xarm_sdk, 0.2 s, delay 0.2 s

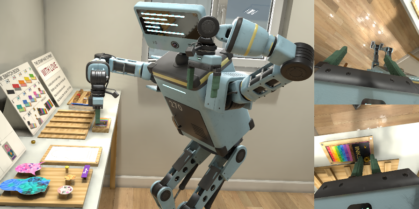R 439 -238 856, 0 0 -100, 42 91 0, 22. L 327 338 1134, 0 0 -100, 0 -100 0, 110. Base. Camera 1059 1113 1378, -56 -78 -28, -82 56 7
right.set_servo_cartesian([439.2, -237.8, 855.8, 179.8, -0.1, 155.1])
right.set_gripper_position(166)
left.set_servo_cartesian([326.8, 338.2, 1134.4, 179.9, 0.0, 0.0])
left.set_gripper_position(850)
base.move(0.0, 0.0, 0.0)

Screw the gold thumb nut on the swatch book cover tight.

right.set_servo_cartesian([439.3, -237.6, 856.2, 179.8, -0.1, 165.5])
right.set_gripper_position(68)
left.set_servo_cartesian([326.7, 338.3, 1135.0, 179.9, 0.0, 0.0])
